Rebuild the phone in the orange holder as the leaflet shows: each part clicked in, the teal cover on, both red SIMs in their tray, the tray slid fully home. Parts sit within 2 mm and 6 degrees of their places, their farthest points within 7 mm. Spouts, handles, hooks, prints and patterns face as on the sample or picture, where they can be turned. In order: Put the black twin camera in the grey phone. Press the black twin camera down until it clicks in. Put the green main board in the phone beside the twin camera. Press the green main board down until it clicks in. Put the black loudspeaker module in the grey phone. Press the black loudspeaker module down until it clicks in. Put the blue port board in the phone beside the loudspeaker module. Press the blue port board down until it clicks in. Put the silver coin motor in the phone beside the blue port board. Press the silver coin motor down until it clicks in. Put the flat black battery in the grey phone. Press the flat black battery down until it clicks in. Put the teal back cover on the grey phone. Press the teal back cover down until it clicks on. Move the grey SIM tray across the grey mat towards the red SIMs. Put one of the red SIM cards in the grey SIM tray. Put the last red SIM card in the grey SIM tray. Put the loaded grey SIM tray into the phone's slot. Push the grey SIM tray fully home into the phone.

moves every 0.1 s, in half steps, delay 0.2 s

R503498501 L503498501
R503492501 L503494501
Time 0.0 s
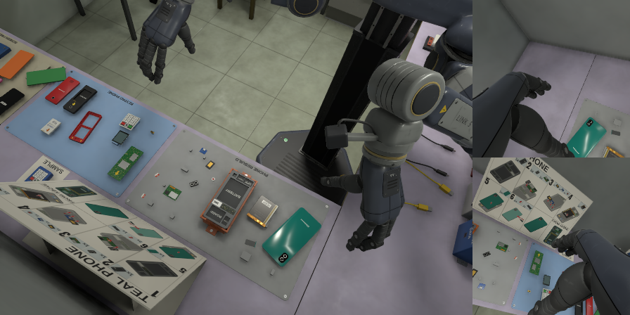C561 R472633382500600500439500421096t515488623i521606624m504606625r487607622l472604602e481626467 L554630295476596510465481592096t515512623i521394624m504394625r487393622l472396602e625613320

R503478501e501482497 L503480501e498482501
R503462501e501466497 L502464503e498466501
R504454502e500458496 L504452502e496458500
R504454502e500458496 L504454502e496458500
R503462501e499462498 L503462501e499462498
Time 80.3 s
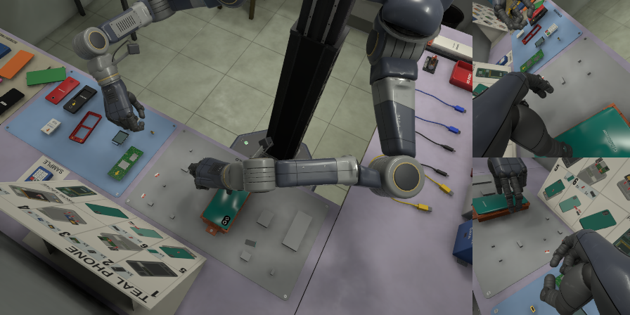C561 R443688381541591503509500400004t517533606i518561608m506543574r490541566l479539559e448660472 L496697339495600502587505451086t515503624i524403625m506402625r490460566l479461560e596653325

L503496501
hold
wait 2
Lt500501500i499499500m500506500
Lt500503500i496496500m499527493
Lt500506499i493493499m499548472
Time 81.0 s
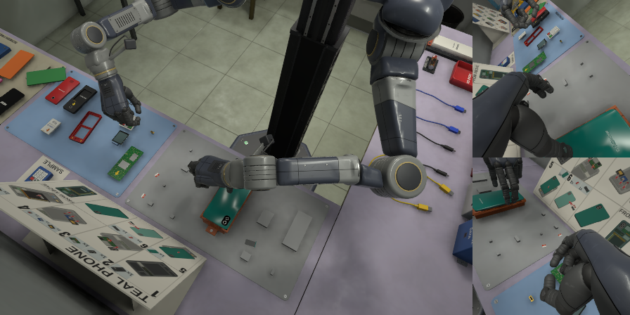C561 R441688383541591503507500400004t517533606i518561608m506543574r490541566l479539559e449661475 L495694339495600503587505451086t515504624i524403625m506402625r490460566l479461560e596652324

Lt500507499i493494499m500545455
Li495496499m501526462
Lm501507480
Lm501502493
Lm500500495
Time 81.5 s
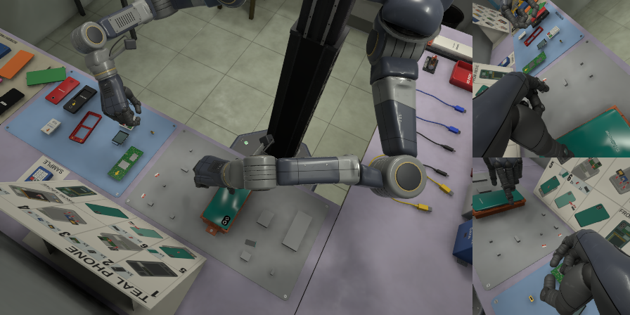C561 R441688383541591503507500400004t517533606i518561608m506543574r490541566l479539559e449661475 L496694339495600503587505451072t515512623i516394624m505455584r490460566l479461560e596652324

L503498498
L508496491502498499500
L517496478503496498500t500496501i500504501
L530500457506492494500t500489501i500512502e517494497
L543508435511490491500t500489501e522494499
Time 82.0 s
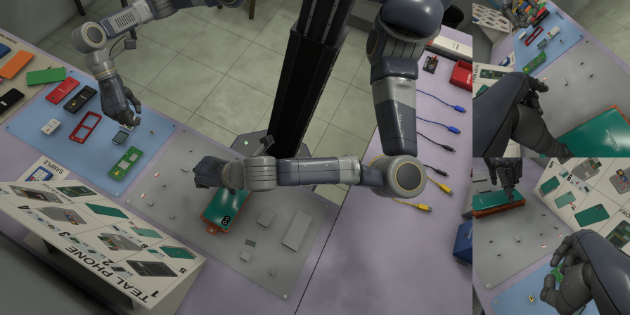C561 R441688383541591503507500400004t517533606i518561608m506543574r490541566l479539559e449661475 L496694338496600503587505451072t515512623i515394624m506456575r490460566l479461560e596651324

L555516419513488490500t500488499i500514495e523500500
L562524411515484489500t500490494i500511491e523504503
L562532408517484490500t500488487i501513484e513504502
L560538412517486490500t501489484i501511487e501502502
L551542424514488492500t501490488i501510492e491502501
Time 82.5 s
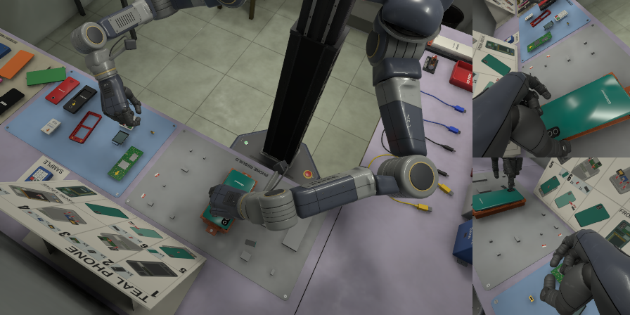C561 R441688383541591503507500400004t517533606i518561608m506543574r490541566l479539559e449661475 L508697320503599513592503461045t515496623i515414621m506456575r490460566l479461560e603651325

L542542441510490494500t501490494i500505498
L528534461506494494500t500494497i501503498m500500499r500500499l500500499
L517524478502496496500t500497499i501504499m500500499r499500500l501500500
L508512491t500498500m501500500r500500501
Lt500498500m500500501r500500501l500500501
